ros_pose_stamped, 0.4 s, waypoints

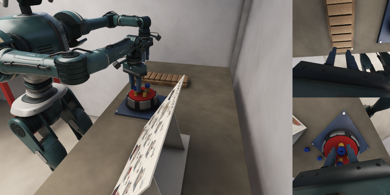R 443 76 113, -1 -1 -100, -89 46 1, 32. L 395 394 137, 0 0 -100, -31 -95 0, 30. Base. Camera 723 -651 531, -26 81 -52, 96 28 -3
right_pose: {position: {x: 0.4433, y: 0.0759, z: 0.1130}, orientation: {x: 0.518, y: -0.856, z: 0.000, w: 0.006}}
right_gripper: {position: 0.0319}
left_pose: {position: {x: 0.3953, y: 0.3937, z: 0.1372}, orientation: {x: -0.988, y: 0.155, z: 0.002, w: 0.000}}
left_gripper: {position: 0.0296}
base: {forward: 0.0000, left: 0.0000, turn_left: 0.000}

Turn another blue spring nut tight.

right_pose: {position: {x: 0.4428, y: 0.0757, z: 0.1132}, orientation: {x: 0.429, y: -0.903, z: 0.004, w: 0.004}}
right_gripper: {position: 0.0000}
left_pose: {position: {x: 0.3950, y: 0.3935, z: 0.1377}, orientation: {x: -0.988, y: 0.155, z: 0.001, w: 0.000}}
